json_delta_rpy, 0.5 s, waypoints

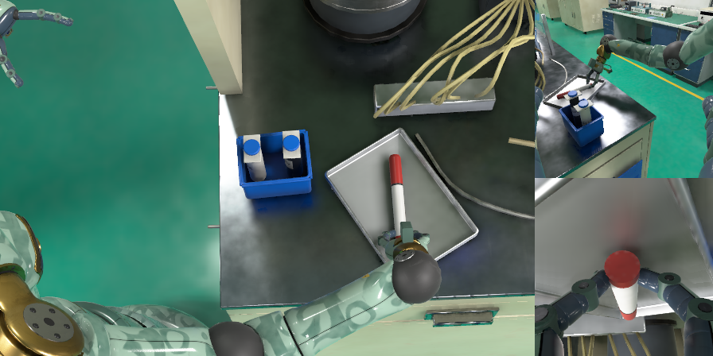R 482 -314 18, 42 41 -81, -70 71 0, 12, tips 0 -12 96, 0 11 96. L 287 130 300, 13 -99 -7, -99 -12 -7, 83, tips 0 50 96, 0 -49 97. Camera 131 -513 1260, 21 30 -93, 68 -72 -8

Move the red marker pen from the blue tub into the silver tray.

{"right": {"position": {"x": -1.4, "y": -1.0, "z": 18.4}, "rotation": {"roll": 0.6, "pitch": -1.0, "yaw": 0.0}, "grip": 0.58, "thumb": {"thumb_x": 0.0, "thumb_y": -18.9, "thumb_z": 0.3}, "index": {"index_x": 0.0, "index_y": 19.0, "index_z": 0.4}}, "left": {"position": {"x": -0.1, "y": 0.0, "z": 0.0}}}
